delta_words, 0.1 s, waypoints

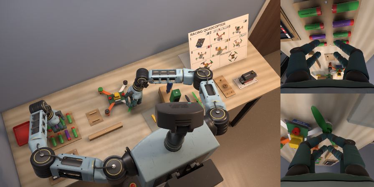R -11 1396 697, -26 94 -23, 67 0 -75, 0, tips 19 -7 130, 19 7 130, -19 7 130, -19 -7 130. L -385 1378 559, 23 97 5, -31 2 95, 36, tips 18 26 131, 19 -26 131, -19 -26 131, -19 26 131. Base. Camera 1477, 3 88 48, 100 -3 0

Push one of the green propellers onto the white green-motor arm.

R up 1 tipaway 0 open 22t500488501i500512501m500511501r500489501 L right 0 cw 1 close 1t500500499i500500500m500501500r500499500 B500500500
